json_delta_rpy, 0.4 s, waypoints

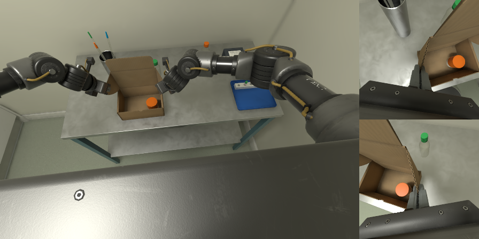R 594 7 171, 51 22 -83, 46 -89 4, 2. L 599 274 182, 41 -16 -90, -45 -89 -5, 2. Base. Camera 109 -7 817, 42 -5 -91, -11 -99 0

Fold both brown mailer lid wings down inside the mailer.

{"right": {"position": {"x": -16.4, "y": 32.1, "z": -10.0}, "rotation": {"roll": 5.3, "pitch": -4.6, "yaw": -26.1}, "grip": 0.00}, "left": {"position": {"x": -15.4, "y": -28.4, "z": -10.0}, "rotation": {"roll": -5.4, "pitch": -4.8, "yaw": 26.2}, "grip": 0.00}, "base": {"forward": 0.4, "left": 0.0, "turn_left": 0.0}}
